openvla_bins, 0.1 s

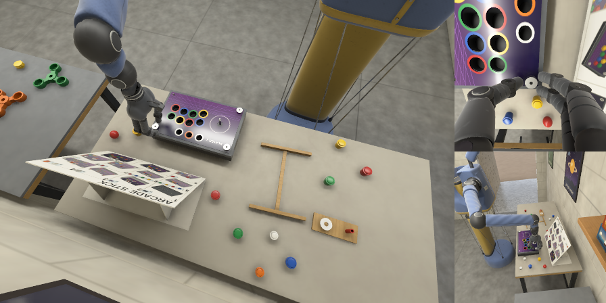R -278 -103 787, 1 39 92, -36 86 -36, 27, tips 0 -25 177, 15 24 178, -15 24 178. Base. Camera 765, -1 -40 -92

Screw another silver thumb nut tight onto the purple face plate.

128 128 128 127 113 93 46 128 128 128 128 128 128 128 128 128 128 128 128
